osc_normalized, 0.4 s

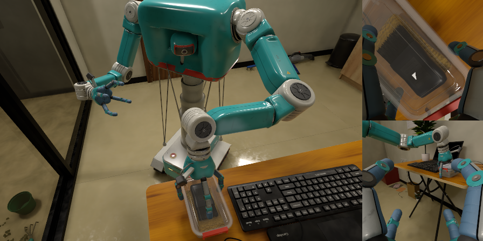R 429 -83 124, -5 99 12, 67 12 -74, 105, tips 0 -59 123, 59 0 123, 0 59 123, -59 0 123. L 560 355 38, 27 20 -94, 71 -70 5, 95, tips 0 53 122, 80 0 119, 0 -55 123, -75 0 122. Camera 804 476 565, -60 -43 -67, -54 84 -4

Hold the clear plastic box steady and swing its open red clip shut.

[0.000, -0.003, 0.003, 0.000, 0.000, 0.000, -0.66, 0.000, 0.000, 0.000, 0.000, 0.000, 0.000, 0.000, 0.000, 0.000, 0.000, 0.000, 0.000, -0.008, -0.005, 0.054, -0.005, -0.004, -0.002, -1.00, 0.000, 0.109, 0.002, 0.102, 0.000, -0.066, 0.000, -0.107, 0.002, -0.111, 0.000, -0.070]
